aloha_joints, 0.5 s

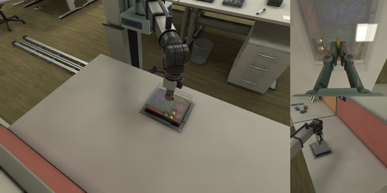R joints 51 91 122 122 0 -91 129, 497 -543 89, -1 0 -100, 0 100 0, 5. Torso joints 650. Camera 642 -978 648, -34 53 -78, 86 52 -2
[0.882, 1.585, 0.122, 0.122, -0.004, -1.588, 2.258, 0.05, 0.650]

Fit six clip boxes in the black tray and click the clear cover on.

[0.879, 1.547, 0.122, 0.122, -0.008, -1.548, 2.261, 0.00, 0.650]
